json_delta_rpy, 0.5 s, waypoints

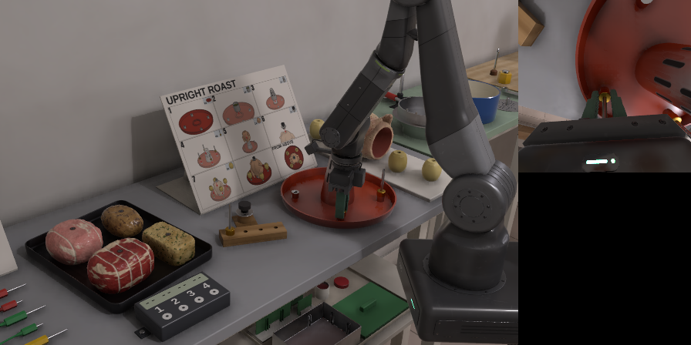R 293 -216 34, 0 0 -100, -36 -93 0, 21. Camera 485 1054 763, 0 -89 -45, -100 -2 2

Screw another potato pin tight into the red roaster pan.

{"arm": {"position": {"x": 0.2, "y": -0.1, "z": 0.0}, "rotation": {"roll": 0.0, "pitch": 0.0, "yaw": 0.1}, "grip": 0.29}}
